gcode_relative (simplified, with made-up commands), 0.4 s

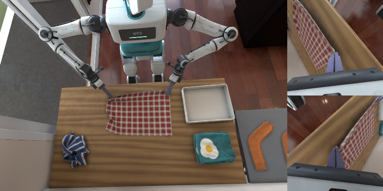R 392 -244 827, 45 41 -79, 59 53 61, 2. L 391 176 828, 50 -33 -80, -66 44 -60, 2. Base. Camera 744 64 1899, -30 -6 -95, 3 100 -7

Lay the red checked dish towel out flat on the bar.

T1 G91 G1 X-2.1 Y-0.2 Z-3.8 A-0.1 B0.1 C0.0 S2.7
T2 G91 G1 X-2.4 Y0.2 Z-3.9 A0.0 B0.0 C0.0 S0.0
